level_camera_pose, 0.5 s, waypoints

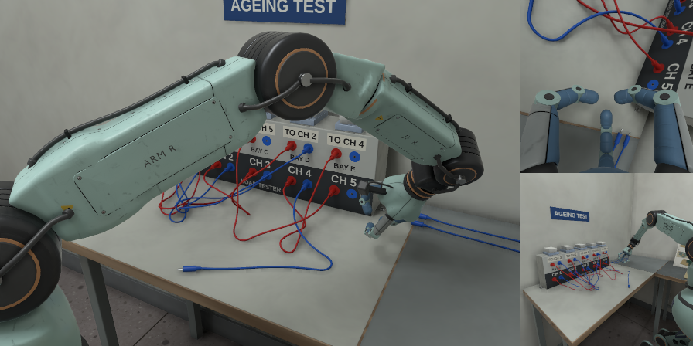R 221 486 770, -36 79 50, 48 -31 82, 26, tips 0 -21 133, 18 10 133, -18 11 132. Base. Camera 546, -1 43 90, 100 3 0
R555622442464579550548469582026t500500500i500500500m500500500 B500500500

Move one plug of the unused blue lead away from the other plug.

R556622443464579550548469582026i500501500 B593447500
